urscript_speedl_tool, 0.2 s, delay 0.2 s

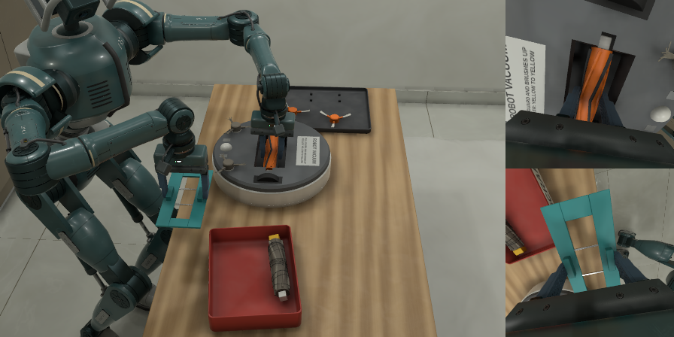R -179 899 1064, 0 100 0, -100 0 9, 83. L 24 978 1311, -4 100 1, -99 -4 9, 36. Base. Camera 1036, -2 62 79, 100 3 0

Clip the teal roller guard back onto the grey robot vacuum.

speedl(in_tool([0.000, 0.000, 0.000, 0.00, 0.00, 0.00]), a=5) # right
rq_move(86) # right
speedl(in_tool([0.000, 0.000, 0.000, 0.00, 0.00, 0.00]), a=5) # left
rq_move(147) # left
set_base([0.000, 0.000, 0.00])
